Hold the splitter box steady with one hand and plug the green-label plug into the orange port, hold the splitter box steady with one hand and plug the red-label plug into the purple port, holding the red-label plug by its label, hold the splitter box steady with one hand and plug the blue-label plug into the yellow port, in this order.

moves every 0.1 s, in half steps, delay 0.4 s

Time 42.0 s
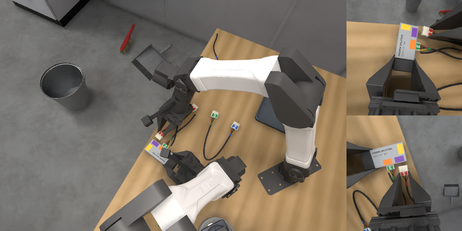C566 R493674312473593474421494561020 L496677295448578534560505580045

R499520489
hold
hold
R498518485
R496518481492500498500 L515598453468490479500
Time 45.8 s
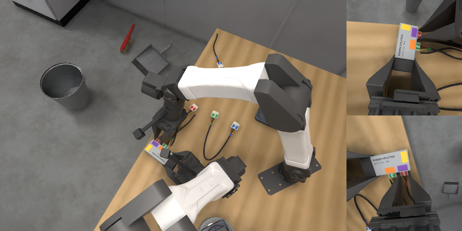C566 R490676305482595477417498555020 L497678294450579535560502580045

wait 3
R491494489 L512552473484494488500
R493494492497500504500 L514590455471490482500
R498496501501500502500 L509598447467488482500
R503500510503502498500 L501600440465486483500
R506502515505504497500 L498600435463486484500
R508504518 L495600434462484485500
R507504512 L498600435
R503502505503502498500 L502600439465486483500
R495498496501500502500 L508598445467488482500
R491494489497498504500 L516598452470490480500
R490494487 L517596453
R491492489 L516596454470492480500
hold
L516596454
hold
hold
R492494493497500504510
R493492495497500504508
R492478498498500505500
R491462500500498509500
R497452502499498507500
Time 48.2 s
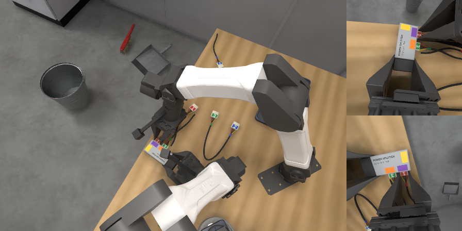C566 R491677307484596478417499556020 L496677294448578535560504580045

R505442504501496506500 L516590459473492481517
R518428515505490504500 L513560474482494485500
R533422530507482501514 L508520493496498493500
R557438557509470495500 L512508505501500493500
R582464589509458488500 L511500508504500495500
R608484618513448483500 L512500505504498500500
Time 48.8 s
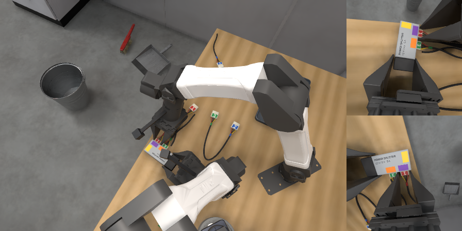C566 R491676307485596477417500556028 L496678293448579533559505580061

R624498639515438482500 L517502502506498503500
R634512647516432480500 L522502499507496505500
R639516649516430480500 L523502496509498508500
R638512652516428484500 L520502491
R637506653515428487500 L520504491507500508500
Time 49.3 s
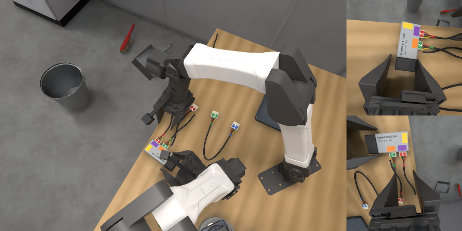C566 R497668317487597480411498545042 L496677294448578535560504580062

R634504656517428490500
R633506655516428491500 L512510493
R632508653516428491500
R628508650515430494500
R621514641513434495500
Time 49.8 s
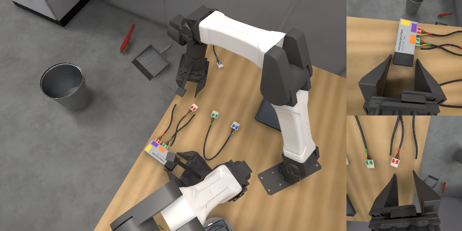C566 R517668345498599489402500517042 L499676294446575537560503580062

R608520627510442497500
R581532603506454499500
R554544575503468501500
R532554537496478500500
R520556507487488498500
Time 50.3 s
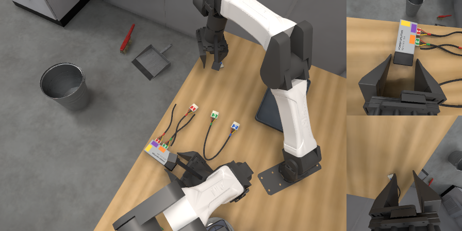C566 R539667376500600504401500483042 L499675293444574538560503580062

R507548496
hold
hold
hold
hold
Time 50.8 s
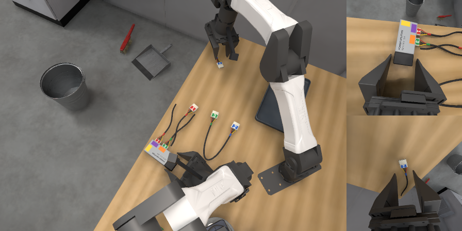C566 R548672387500600505405501470042 L499675293444574538560503580062

L511516496500498500460
L510516494500498500460
L509516495500498500460
L509518495499498498490
L509516495499498498490
L507516496499498498490
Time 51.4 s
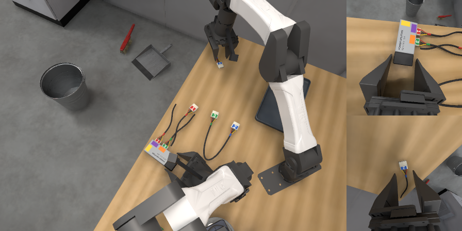C566 R548673387500600504405501469042 L499675293444574538560503580049

L507504496
L508480498502500495500
L510460501501502493500
L513440507500506491500
L509430508496520489500
L500428512493540483500
L486434503494566485500
L467448482499588494500
L476468458505604502500
L506486437513610507500
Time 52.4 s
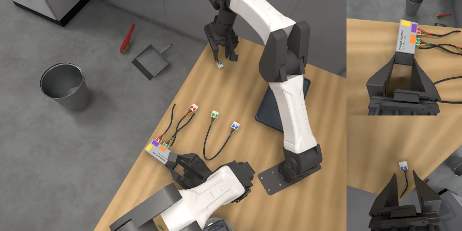C566 R548673387500600504405501469042 L500672294447576538561503579045

L540498432520606507500
L560510439523590503500
L554522458520564503500
L537536479517536502500
L516552488506518503500
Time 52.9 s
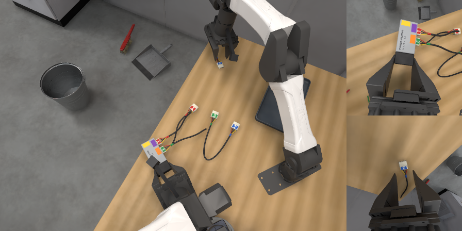C566 R548673387500600504405501469042 L492666287469580552587501550045

L492572486492508507500
L478582478478506510500
L480574468466506510500
L485566460460506506500
L482570453454506508500
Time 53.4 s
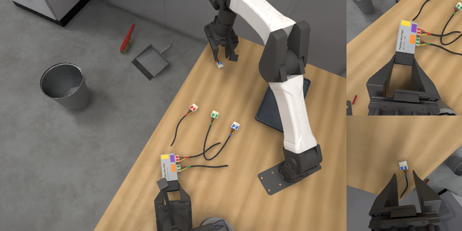C566 R548673387500600504405501469042 L498673276490577563599502512045

L480572449452506509500
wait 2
R497506504505498504496
R497494511512496509500
R498496513515496510500
R496492514
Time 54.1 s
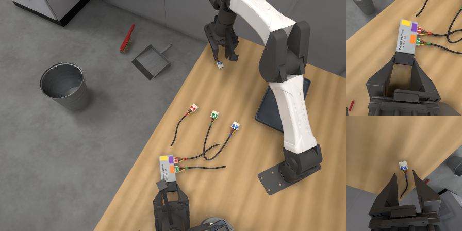C566 R548673387500600504405501469042 L496678276487578562599506513045

R492494518515498510500
R493510516510498506500
R496528509502500503500
R502540499496500500500
R504536495
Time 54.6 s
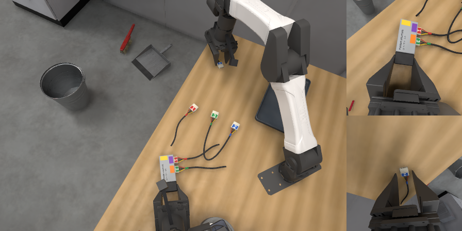C566 R549678385500600503405501468038 L496678276487578562599506513045

hold
hold
hold
hold
R500520504498502501500
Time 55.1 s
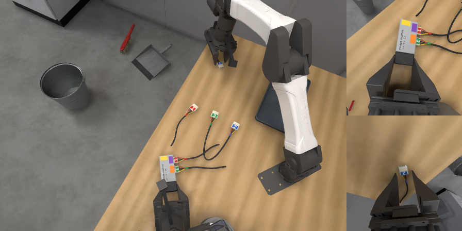C566 R549679387498600506405500468038 L496678276487578562599506513045

R499516510499502503500
R497518511
R496520514500504504500
R496518514
R498516513
R498514513501502502500
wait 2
R499512507501502502462
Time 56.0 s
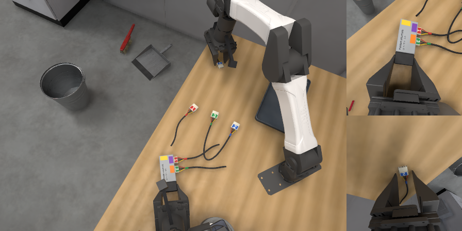C566 R548680387498600506405500468038 L496678276487578562599506513045

R500510504498502501500
hold
R501506502
R502484499
R503458496501504502500
R497438486505506502500
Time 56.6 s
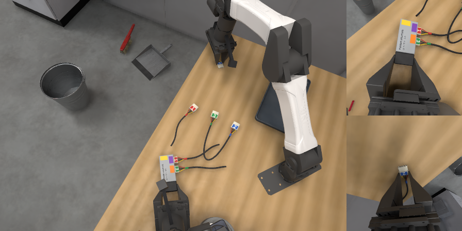C566 R548680387498600506405500469020 L496678276487578562599506513045

R484422472508508502500
R457406453520512507500
R433394430529516511500
R404398398535518513500
R385412377535518513500
R379436366529520511500
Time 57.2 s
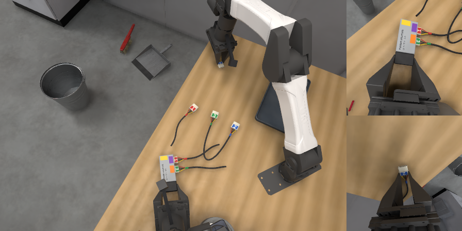C566 R548678386498600506405500469020 L496678276487578562599506513045

R385462358523524508500
R396484352513526502500
R404500345504526495500
R398514344496524493500
R394524340488522491500
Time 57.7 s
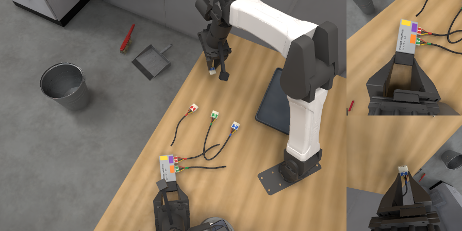C566 R535663366494598518404499473020 L496678276487578562599506513045

R395532330474518490500
R395542325461514488500
R394550337456510491500
R407552351455508493500
R431556383462506494500
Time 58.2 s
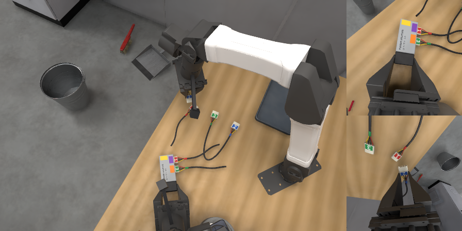C566 R514662338495598520403499477020 L496678276487578562599506513045

R457558419
R478550453483504494500
R488538479
R492526493
R493518499
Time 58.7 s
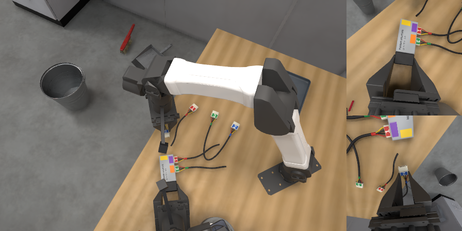C566 R496670311499600501402499478020 L496678276487578562599506513045

R493516499
hold
hold
R486500496503502510500
R481486495510504517500
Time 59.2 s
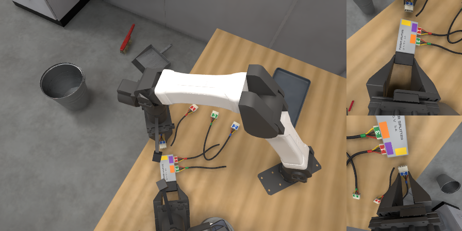C566 R494675306502600495402501479020 L496678276487578561599506513045

R486488487511504519500
R492488482510502517500
R490480483509500516500
R488482486
R490486494
R495490498
R497488499505502504500
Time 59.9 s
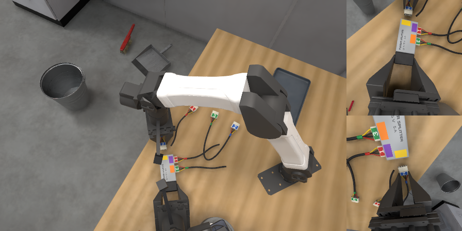C566 R495677305499600496402499479020 L496678276487578561599506513045

hold
hold
R496494493497502499500
R497506486493502495500
R498508485492502493500
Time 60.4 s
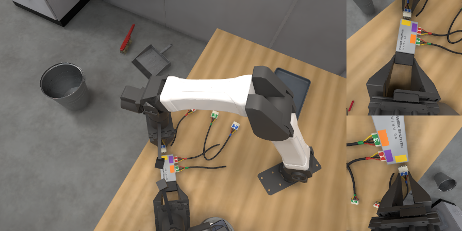C566 R494676303496600498402496479020 L496678276487578561599506513045

R498510485492502493500
hold
hold
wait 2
R499496487496500500500
R504486482497500502500
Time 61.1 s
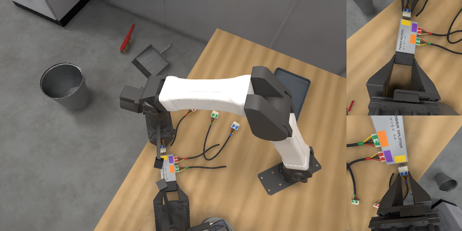C566 R494677303498600496402497479020 L496678276487578561599506513045

R504484475495500503500 L482570448
R506486469492500502500 L481568451
R508486466
R505486468492500502500
R503494473494500501500 L481568451457506508500
R503506473493500499500
R494514473 L480566452
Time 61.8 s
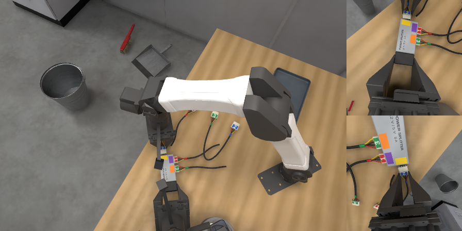C566 R495677301499600495402498479020 L496678276487578561599506513045

R486518476
R484518475
R484518475
R481518474 L481566453
R482514476494502501500
R484504479500504504500
R486492483507506508500 L479566454
R489490481509508508500 L479564454
R495488475513508507500 L480564456
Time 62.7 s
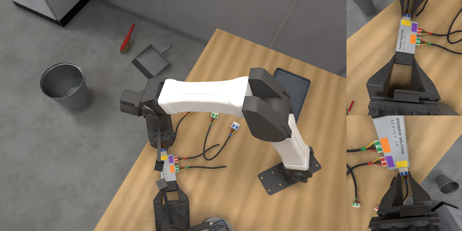C566 R495678300499600494402497479020 L496678276487578561599506513045

R504488463509506504500 L479562459459506509500
R515488453502504499500 L480560461461506508500
R521490444495502496500 L479558463464504509500
R527490439490500494500
R527490439487498493500
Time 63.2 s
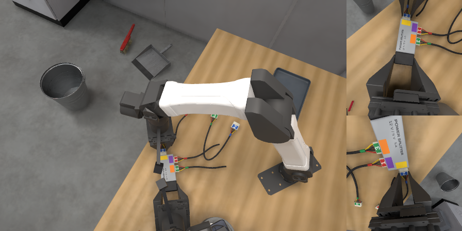C566 R494677300498600498402498481020 L496678276487578561599506513045

R526490440
hold
hold
R542484391464490486500 L455592432440504516500
R559478345445488480500 L433622405421502519500
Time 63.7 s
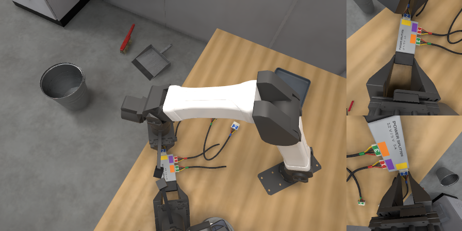C566 R495677299497600504401497484020 L496678276488578561599505513045

R581466298426484471500 L428628401420500520500
R601452255408482460500 L428626405422498516500
R623438217391482449500 L432618416430496514500
R642424186376480439500 L437604430438494512500
R649416173372476436500 L439600436441492510500
R651414174370474436500 L438598439444492511500
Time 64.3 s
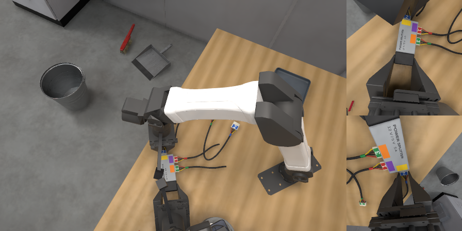C566 R495676298496600504401497484020 L495678276485578560599508514045

R653418177366482429500
R655420181364486425500
R655420181365488424500 L436598440445490513500
R500500500500500500500 L500500500500500500500
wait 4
R506498483 L462550469476500518500
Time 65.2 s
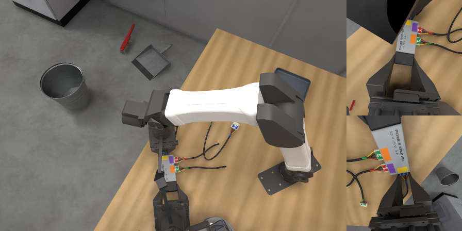C566 R496677295497600503402498483020 L496679276487579559599506513045

R507500484496496497500 L440584442456502527500
R504500495499496498500 L437596432449502528500
R501498506504498500500 L438600427446504526500
R499498514507498501500 L440600426
R499498519508500502500 L443596424447504523500
R501498513 L444596426
R501498506504498500500 L446592429448504522500
R507498492499496498500 L444590433450502521500
R510498481494494497500 L444588437452502520500
R511498478
L444586437
R512500480
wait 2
R509500483494496497518 L443588436453502522500
R509500483496496497500
hold
R510500490496496497500 L445584439454502521500
R514502497497494495500 L457570453463502516500
R519500505496494493500 L469552469475500512500
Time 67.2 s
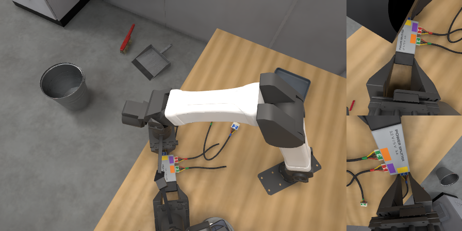C566 R495677297496600505401497485021 L495678276487579560599507512045

R521492518495494491500 L480530486486500508500
R524480530494494490500 L487516498494498506522
R520458544494494490500 L486512499497498506500
R515432558 L486510499497498506500
R522406568498494501500
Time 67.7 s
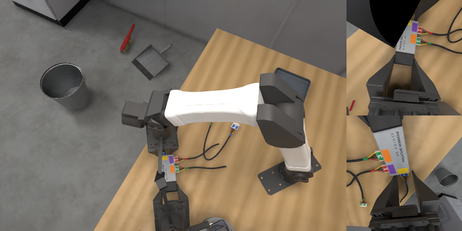C566 R496677297496600505401497484038 L496678276488579561599505512045

R546392570500494504500
R587402568498494501500 L489502497497500506500
R614406564497494499500 L486498496494500510500
R609412555498496501500 L479486496493500513500
R596434540497496499500 L472470495492498518500
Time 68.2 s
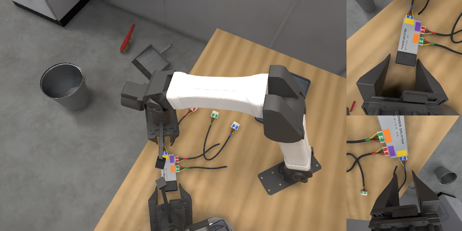C566 R496668306496600505402497483038 L496679276488579560599506513066

R567462517495496496500 L461446497491494517500
L456420499494488510500
R523494492494496497500 L447396507498480505500
L437384510502474503500
L439396514503474501500
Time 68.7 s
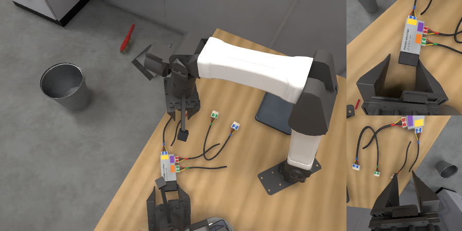C566 R511654319495600506401496484038 L493678276484579559599511513067

L448414513504476500500
L459440509504484500500
hold
hold
hold
